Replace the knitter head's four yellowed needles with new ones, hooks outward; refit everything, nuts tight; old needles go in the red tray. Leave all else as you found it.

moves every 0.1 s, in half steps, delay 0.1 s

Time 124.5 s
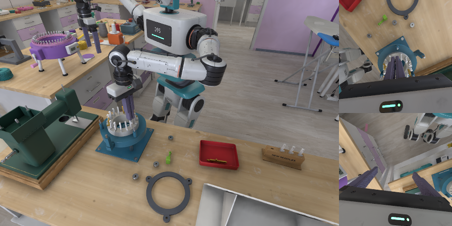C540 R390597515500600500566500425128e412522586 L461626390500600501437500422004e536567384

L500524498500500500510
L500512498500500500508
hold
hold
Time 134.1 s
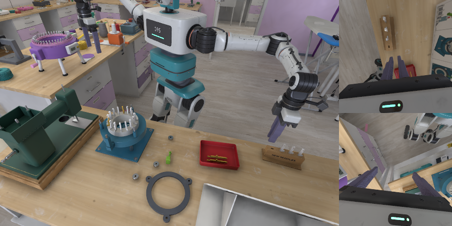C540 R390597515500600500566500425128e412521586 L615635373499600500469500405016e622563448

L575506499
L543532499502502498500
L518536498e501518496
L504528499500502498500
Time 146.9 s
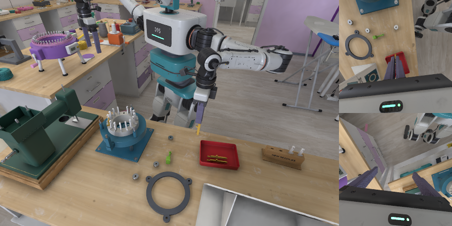C540 R390597515500600500566500425128e413522586 L539627383500600501528499596004e607566414

Re498500500 L565568480498476498500e532504548
L535566491500486498500
L513552495
L504534497
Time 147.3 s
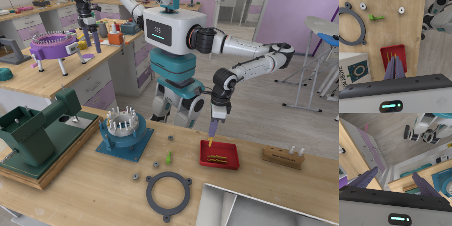C540 R390597515500600500566500425128e412522587 L549641380500600501516499599004e611566420

L500514500
hold
hold
L498510500500500500509
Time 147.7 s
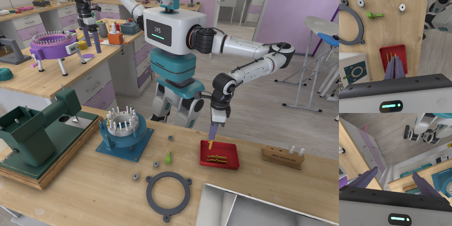C540 R390597515500600500566500425128e412522586 L549643380500600500516500599004e611566420

L498522500
L500536498
L504542499
L522532496
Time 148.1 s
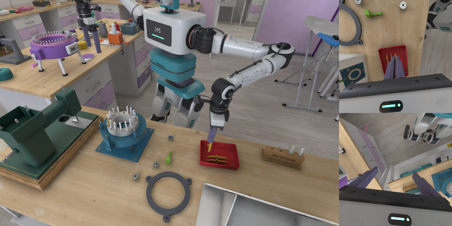C540 R390597515500600500566500425128e412522586 L549650380501600500516500599005e611565419

L540520494498500500509e517502525
L547524492e521502530
L545526493e513500522
L542532493e509498514
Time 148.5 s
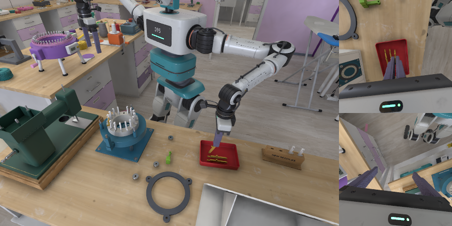C540 R390597515500600500566500425128e412522587 L558654379500600500516500599005e614565424

L538536494e506500511
L532542495500500500500
L524542497
L516534497
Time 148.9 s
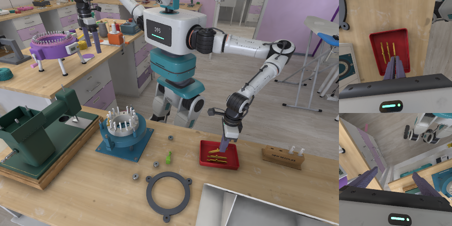C540 R390597515500600500566500425128e412522587 L564662378500600500516500599005e615565426

L510524498500500500511
L504514499
hold
hold
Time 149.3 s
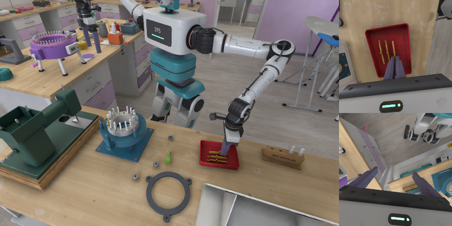C540 R390597515500600500566500425128e412522587 L566667377500600500516500599005e614565424

hold
hold
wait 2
L500490500
L500478500
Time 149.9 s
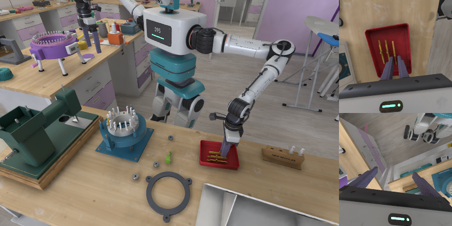C540 R390597515500600500566500425128e412522587 L566666377500600500516500599016e614565425

L500458500
L506442499e511500524
L536438497500504500500e517498541
L570442494500506500500e519496551
